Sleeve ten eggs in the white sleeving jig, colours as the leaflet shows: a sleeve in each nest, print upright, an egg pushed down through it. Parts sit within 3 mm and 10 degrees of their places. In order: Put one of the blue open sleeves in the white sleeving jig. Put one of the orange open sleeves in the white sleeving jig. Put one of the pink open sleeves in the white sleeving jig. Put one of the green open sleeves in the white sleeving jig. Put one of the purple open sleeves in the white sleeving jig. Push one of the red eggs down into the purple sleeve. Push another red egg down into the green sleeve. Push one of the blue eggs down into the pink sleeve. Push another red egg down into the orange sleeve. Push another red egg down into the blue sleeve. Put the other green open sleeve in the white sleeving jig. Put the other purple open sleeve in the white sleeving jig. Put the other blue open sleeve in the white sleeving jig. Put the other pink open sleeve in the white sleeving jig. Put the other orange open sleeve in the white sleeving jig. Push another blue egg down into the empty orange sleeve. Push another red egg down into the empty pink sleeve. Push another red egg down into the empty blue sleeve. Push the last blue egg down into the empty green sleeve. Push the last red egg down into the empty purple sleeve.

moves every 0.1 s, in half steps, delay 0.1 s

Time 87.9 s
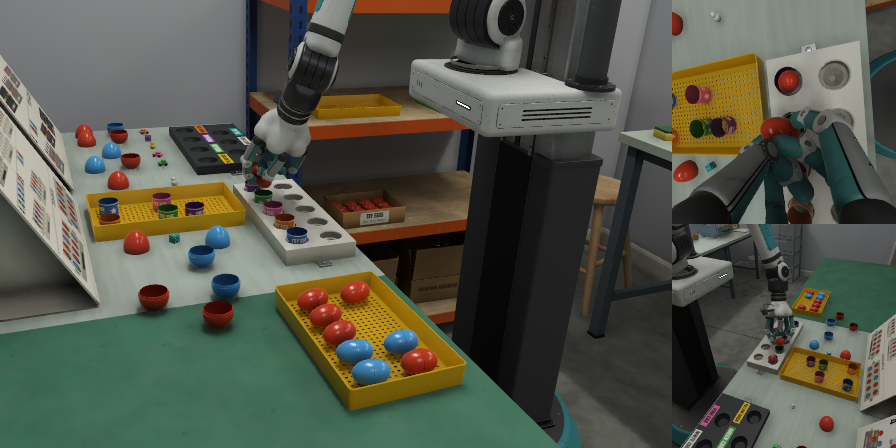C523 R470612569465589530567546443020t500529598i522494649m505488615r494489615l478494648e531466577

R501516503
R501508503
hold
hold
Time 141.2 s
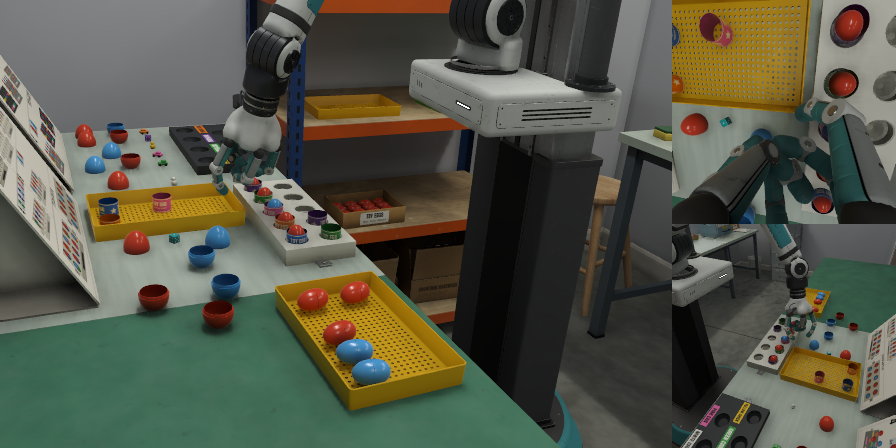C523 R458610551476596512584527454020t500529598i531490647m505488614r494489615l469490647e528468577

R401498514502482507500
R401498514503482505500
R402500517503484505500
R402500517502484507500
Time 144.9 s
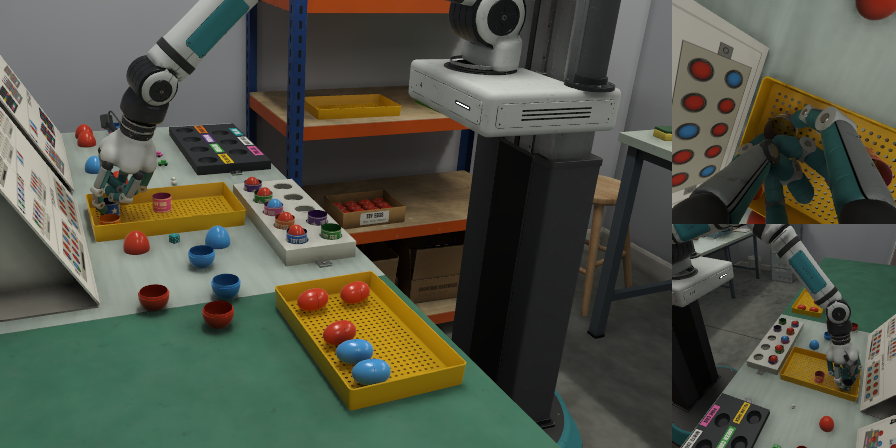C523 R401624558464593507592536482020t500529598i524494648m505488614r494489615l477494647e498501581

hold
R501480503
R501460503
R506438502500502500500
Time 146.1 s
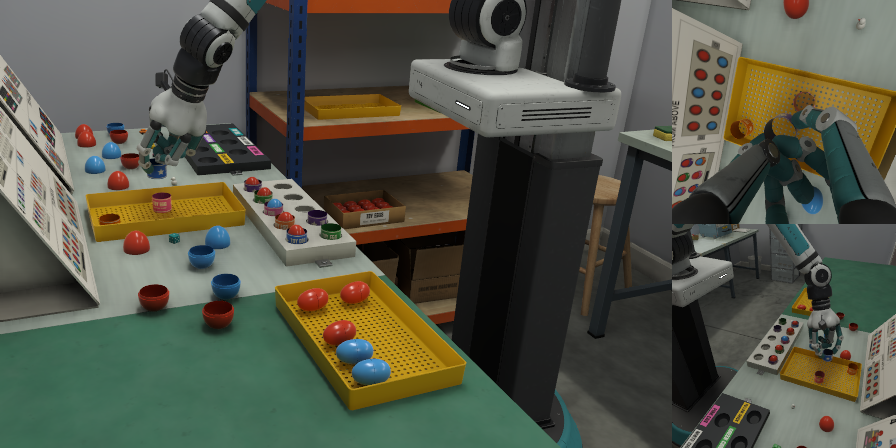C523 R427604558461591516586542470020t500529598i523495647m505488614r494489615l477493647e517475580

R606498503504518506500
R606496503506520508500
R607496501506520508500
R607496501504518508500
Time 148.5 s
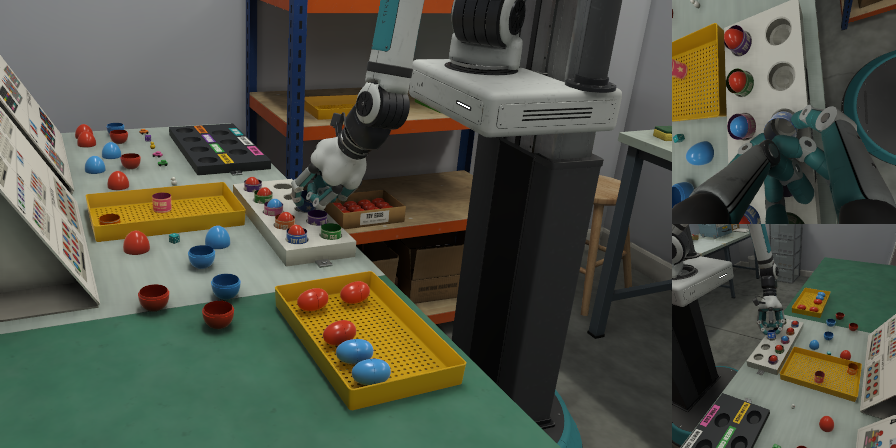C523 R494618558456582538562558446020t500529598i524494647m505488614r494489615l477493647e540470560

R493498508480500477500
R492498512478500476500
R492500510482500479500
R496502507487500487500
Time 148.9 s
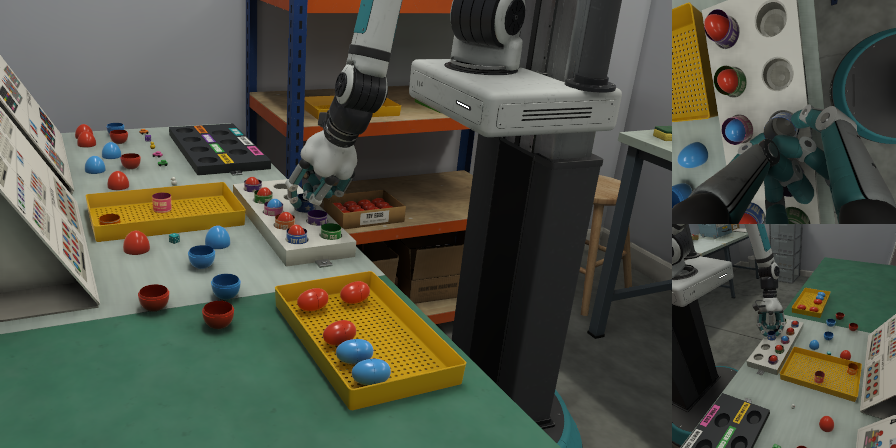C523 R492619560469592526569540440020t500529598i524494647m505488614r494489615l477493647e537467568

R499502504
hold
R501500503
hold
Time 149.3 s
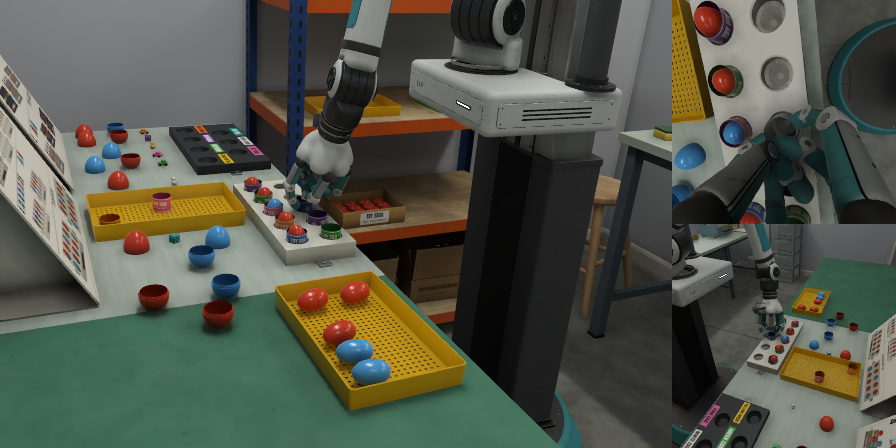C523 R492620560473594523571535439020t500529598i524494647m505488614r494489615l477493647e535466571

hold
Ri507498500l490497500
Ri509497499l492497499
Rl492497499
Ri507497500l492497500
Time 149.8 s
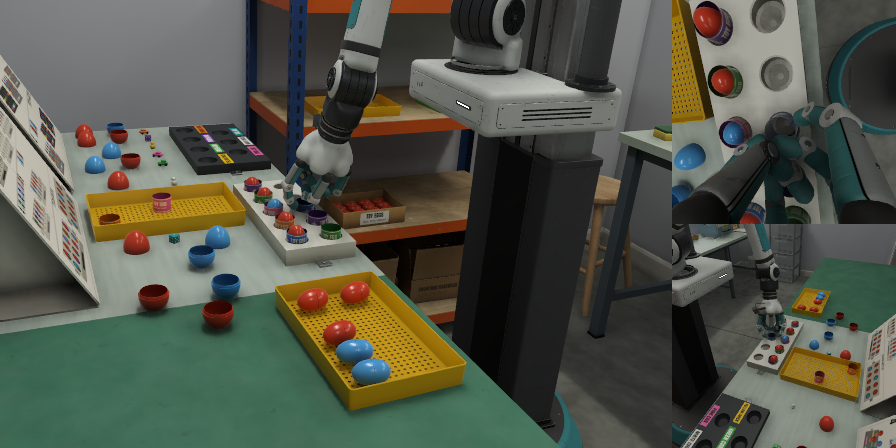C523 R492620560473594523571535439020t500529598i529492646m505488614r494489615l471491646e535466571

Ri502498500l497499500
Ri499499500l500500501
Rl502501500
hold
hold
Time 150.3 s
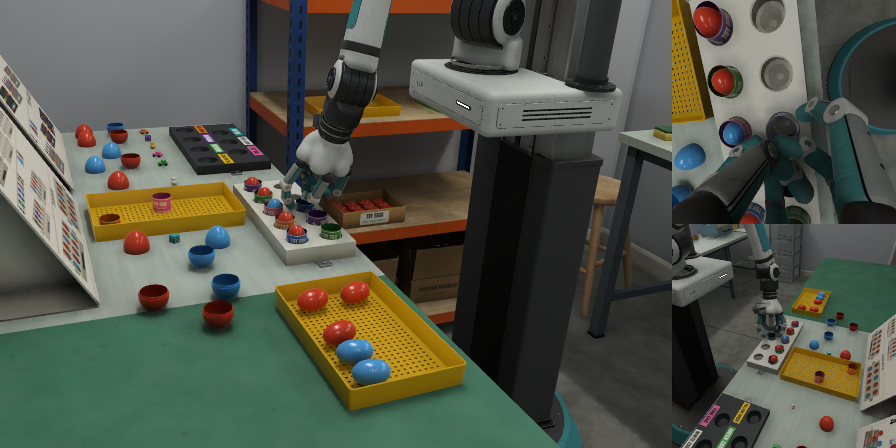C523 R492620560473594523571535439020t500529598i531490646m505488614r494489615l468490647e535466571

R501480503
R495462503
R471456505499502497500
R443462509497506497500
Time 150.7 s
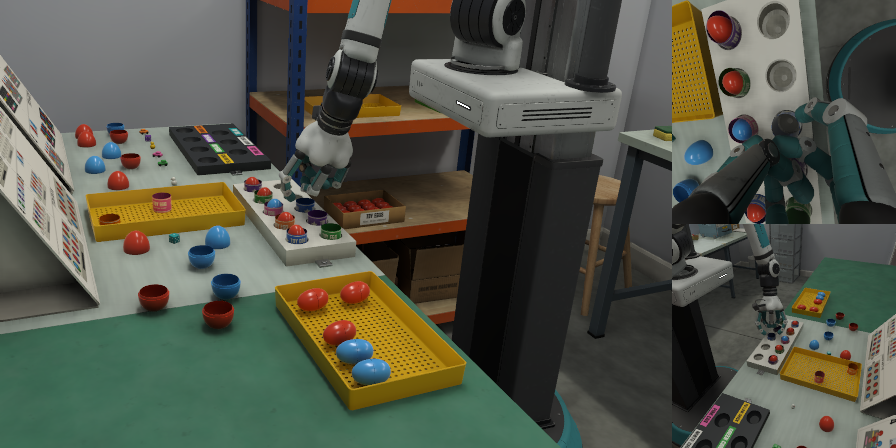C523 R491615560473594523571535439020t500529598i531490646m505488614r494489615l469490647e538464573

R417474509494508494500
R402484510492508493500
R395492512492508493500
R393494513492508493500
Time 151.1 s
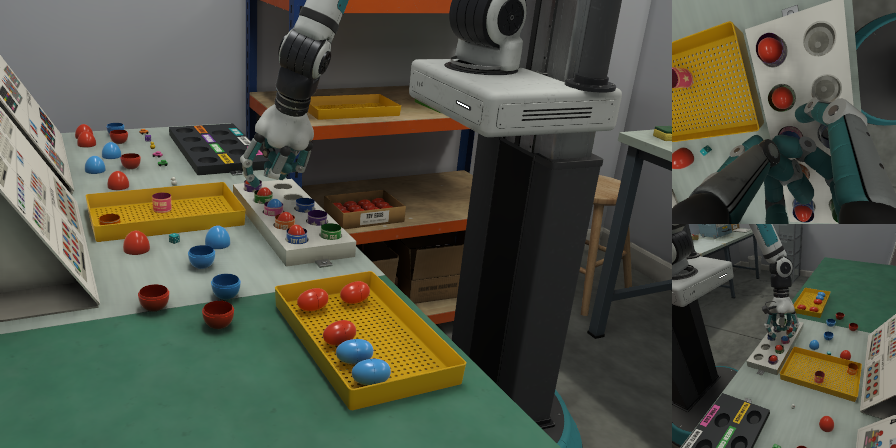C523 R472610562479596519568529433020t500529598i531490646m505488614r494489615l469490647e533464579

R393496513492510493500
R395498512492510493500
R395500512492510493500
R395502512492510493500
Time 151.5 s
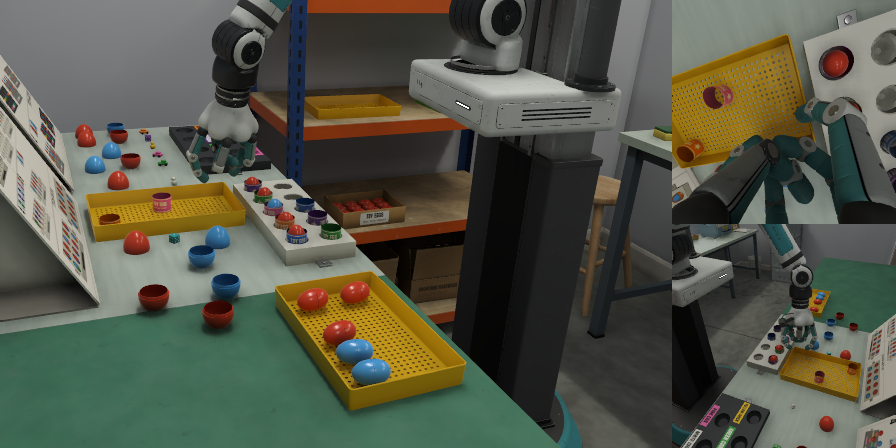C523 R449610564486598515565520426020t500529598i531490646m505488614r494489615l469490647e521471582

R401504512494508494500
R412508511495506496500
R430512509495506496500
R449516507
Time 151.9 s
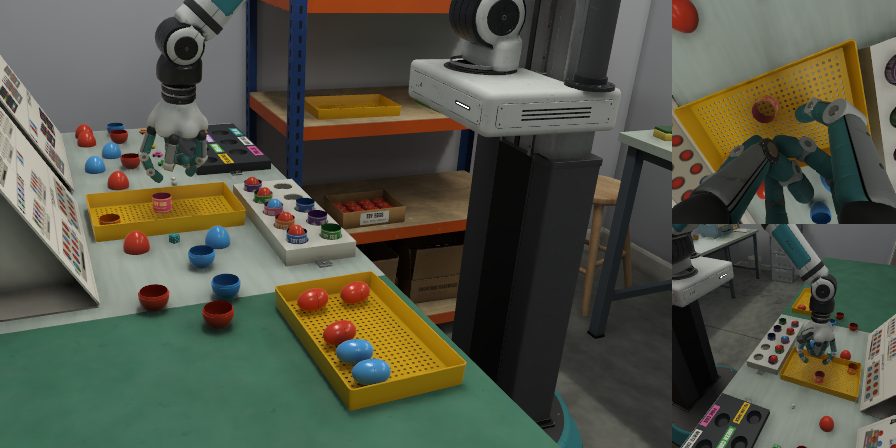C523 R428612566492599511561513422020t500529598i531490646m505488614r494489615l469490647e508483584

R475512505
R494502504
hold
hold
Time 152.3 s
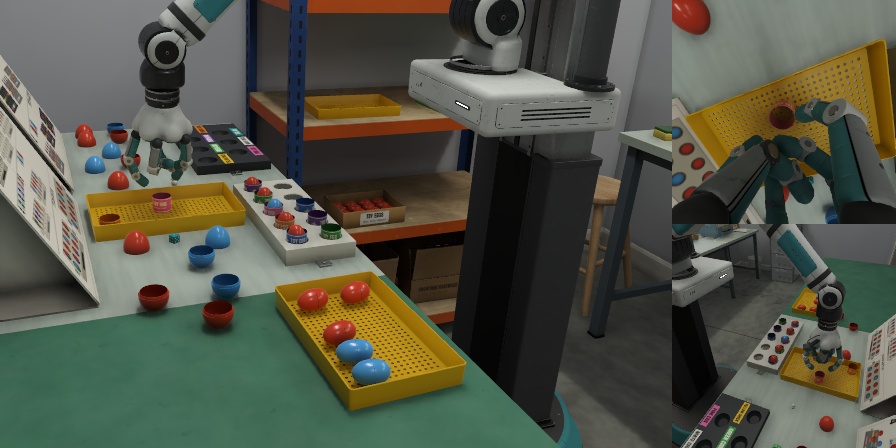C523 R423614566493599510560512421020t500529598i531490646m505488614r494489615l469490647e504488585

R500512500
R500524500498502499500
R501532503
R501530503
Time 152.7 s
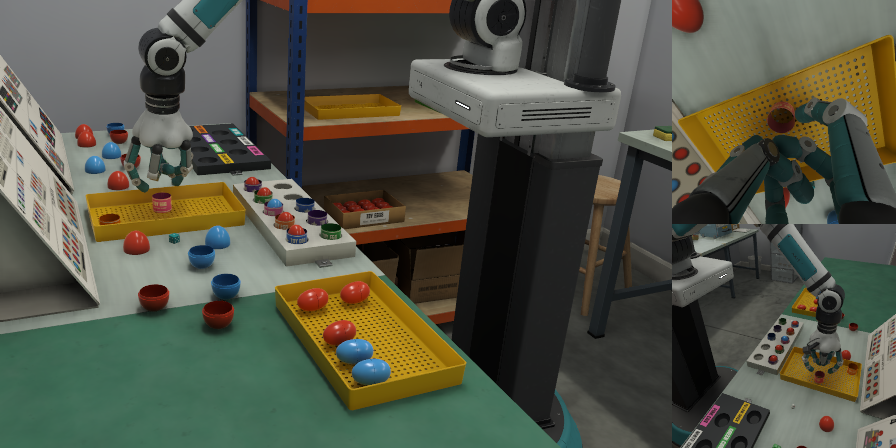C523 R423617566493599510560512421020t500529598i531490646m505488614r494489615l469490647e503490584

R501528503
R501522503
R501514503
R502508501
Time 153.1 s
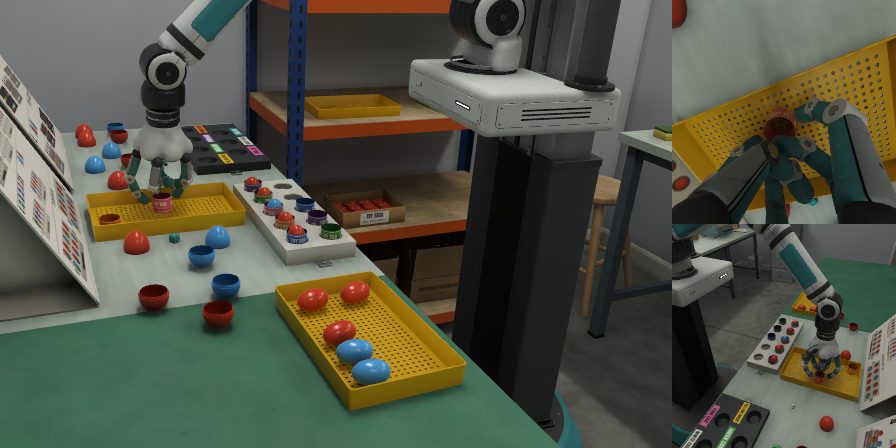C523 R423623567493599510560512420020t500529598i531490646m505488614r494489615l469490647e501494584

R502504501
hold
R501498503
hold
Ri491503500l509503500
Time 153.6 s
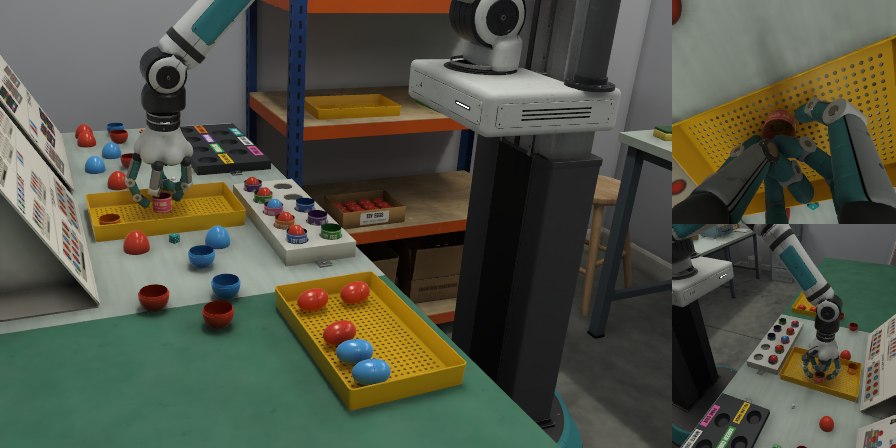C523 R423624566493599510560512421020t500529598i531490646m505488614r494489615l469490647e500495584

hold
Ri491502500l509503500
hold
Ri494501499l507501499
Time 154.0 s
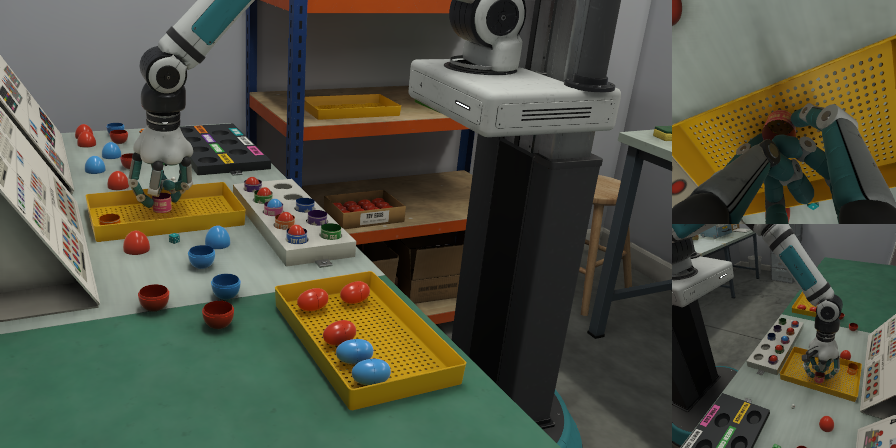C523 R423624566493599510560512420020t500529598i524493647m505488614r494489615l475493647e500495584

Ri492501499l509501498
Ri489502497l512502496
Ri487502496l514502495
Ri485502494l515502493
Ri485502493l515501493
hold
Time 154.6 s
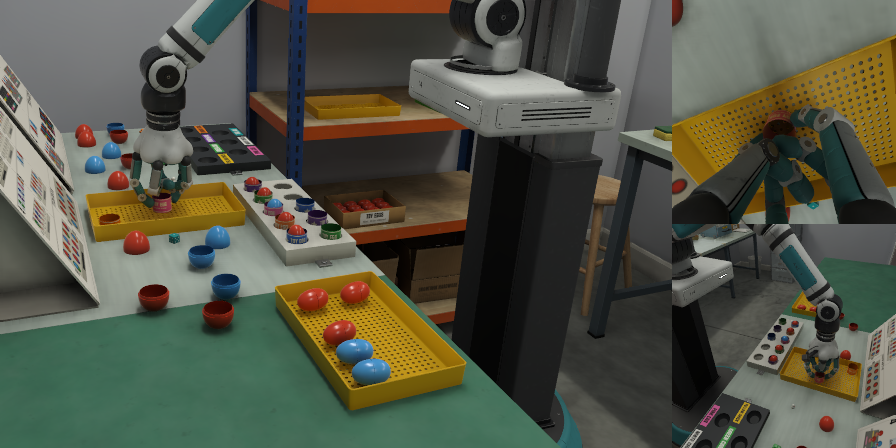C523 R423624566493599510560512420020t500529598i523493648m505488614r494489615l477493648e500495584

hold
R501482503
R501464503
R504444501500502500500
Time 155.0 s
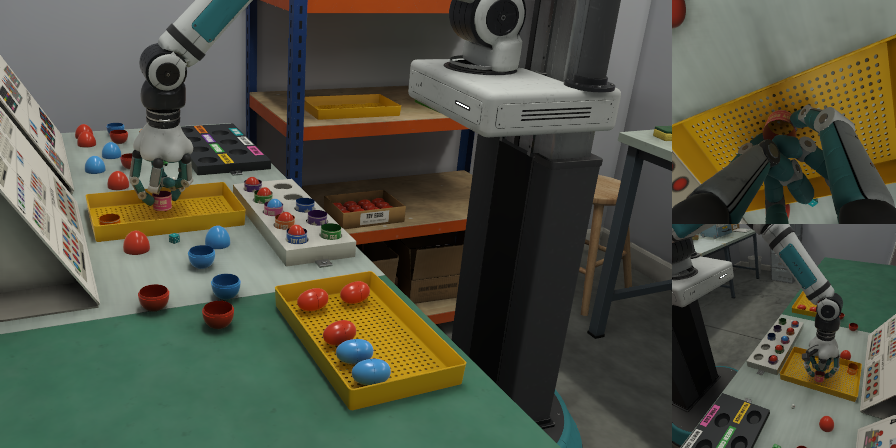C523 R423622566493599510560512421020t500529598i523493648m505488614r494489615l477493648e501494584

R512434502502508501500
R534430505506516500500
R561438507508522501500
R582458508508526501500
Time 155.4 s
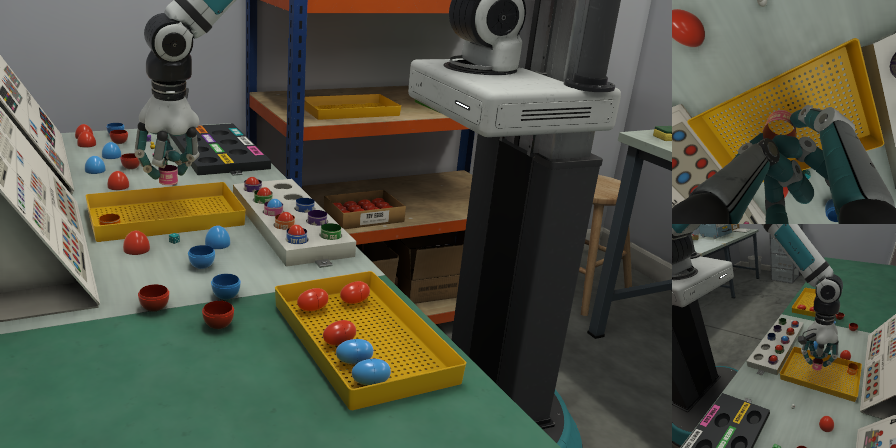C523 R428608567494599513553514416020t500529598i523493648m505488614r494489615l477493648e506485585

R594478509511528499500
R597490511513530500500
R597494511512532502500
R599496511512532502500
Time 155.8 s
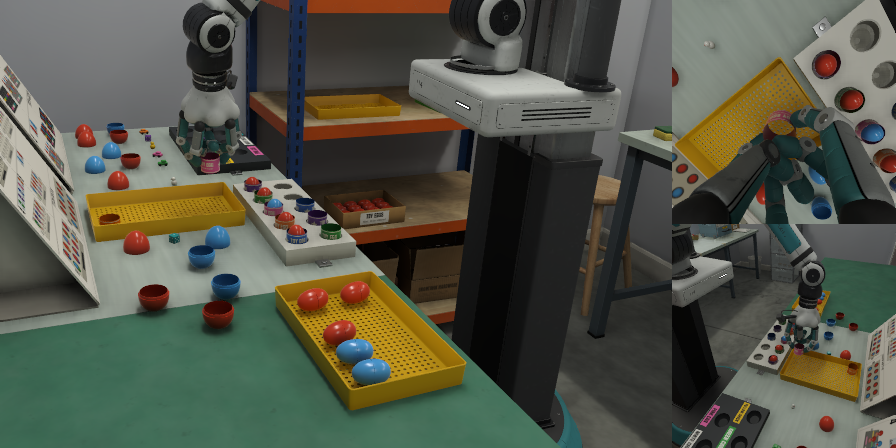C523 R448604569496598522533522408020t500529598i523493648m505488614r494489615l477493648e517473584

R599496511512532502500
R599496511511530504500
R597500513513528504500
R587510511511526504500
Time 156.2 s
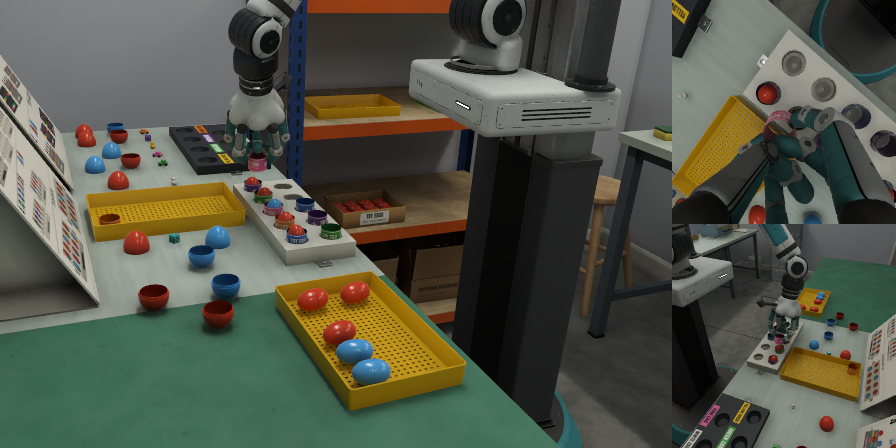C523 R470603571499595531511531405020t500529598i523493648m505488614r494489615l477493648e527466583

R573522509508520502500
R551536506506514502500
R528546505504510501500
R511542504502506501500
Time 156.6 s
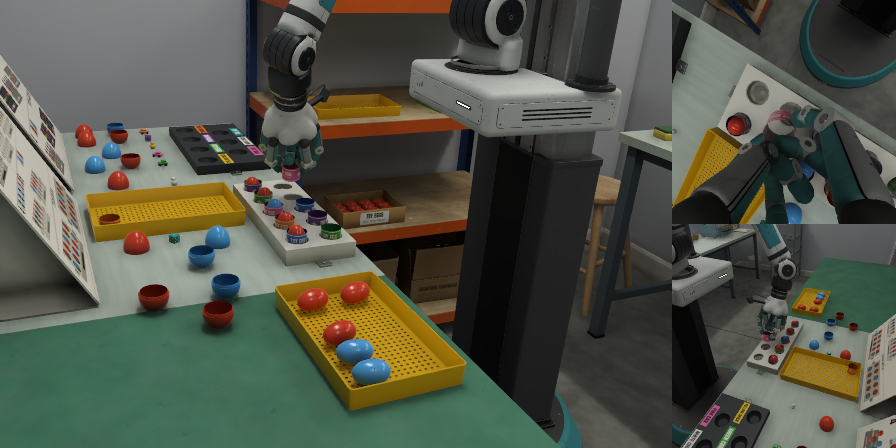C523 R483610573501593536497536407020t500529598i523493648m505488614r494489615l477493648e530465580

R503532503
R499516502
R501504503
hold
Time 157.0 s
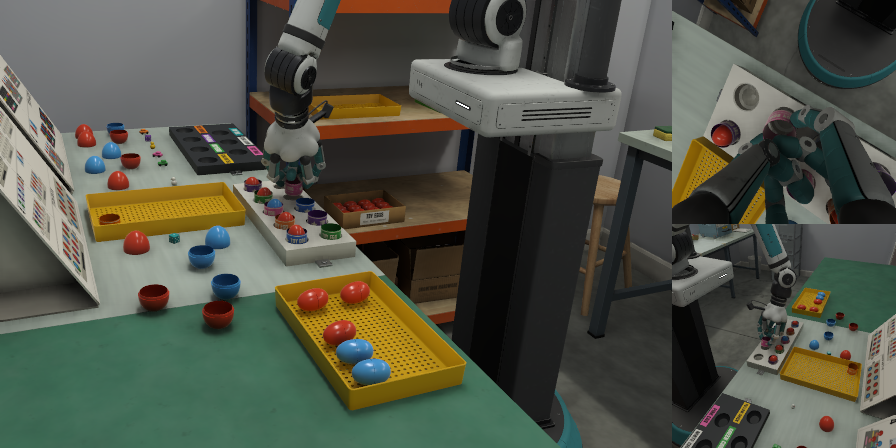C523 R484616573502593537495537407020t500529598i523493648m505488614r494489615l477493648e526469577

hold
R499508502
R499518502501500498500
R499514497
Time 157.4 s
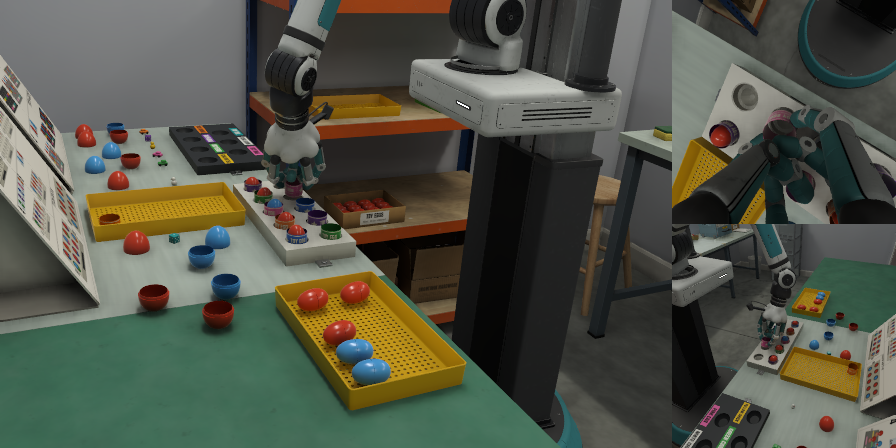C523 R484617573502593537495537407020t500529598i523493648m505488614r494489615l477493648e526469577

R500506494
R501502496497500501500
R501502503493500502500
R501502509481500500500
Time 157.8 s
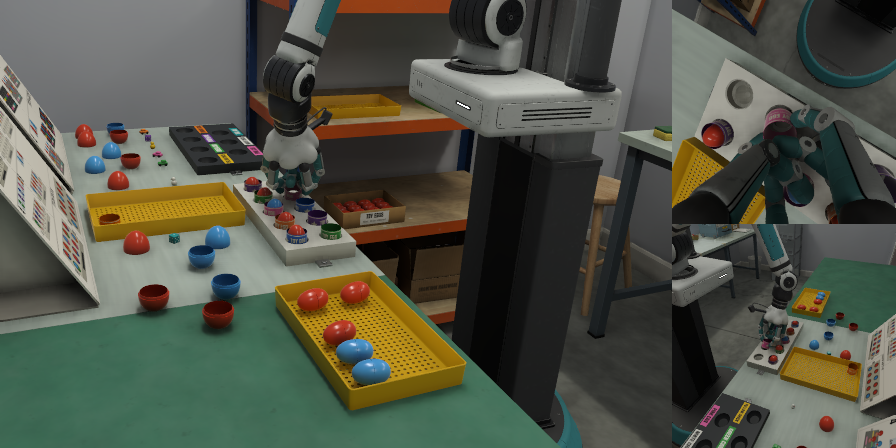C523 R484619572502593536495536407020t500529598i523493648m505488614r494489615l477492648e524471575

R502500513470500501500
R501500515466500502500
R502500513470500503500
R501502509
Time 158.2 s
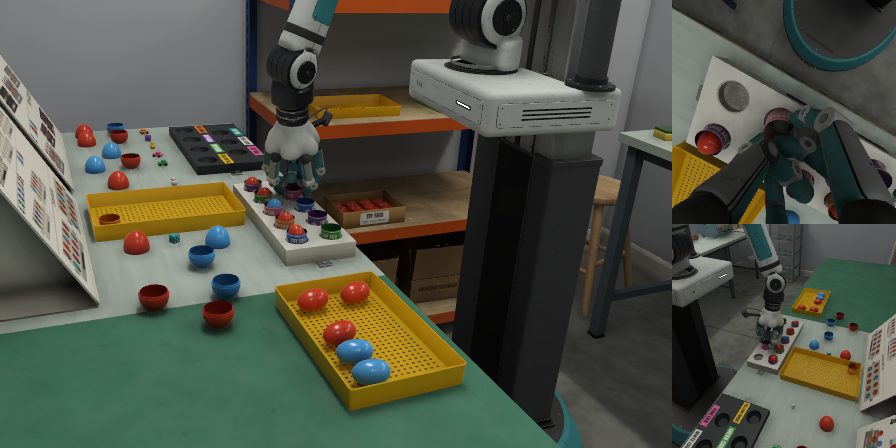C523 R484620574502599516495516401020t500529598i523493648m505488614r494489615l477492648e525468583

R501502504496500501500
R501502503
hold
hold
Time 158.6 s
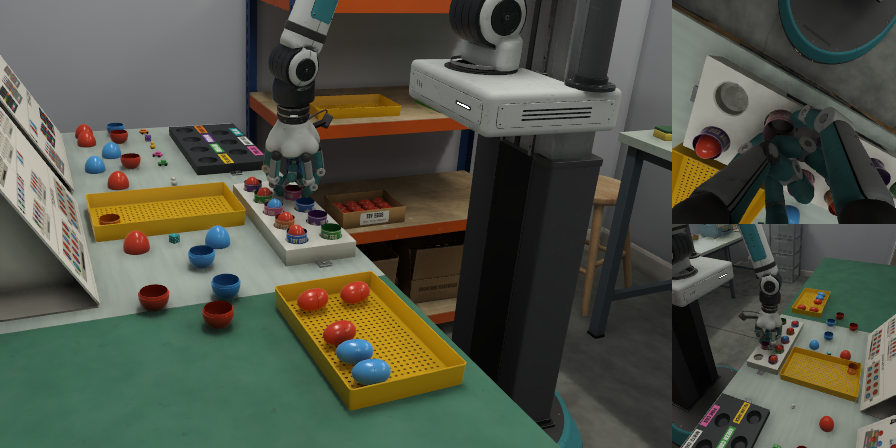C523 R484620574501599512495512401020t500529598i523493648m505488614r494489615l477493648e525467585

hold
Ri510497500l490497500
Ri508497499l492497499
Ri508497499l492497499
Ri506498500l494498500
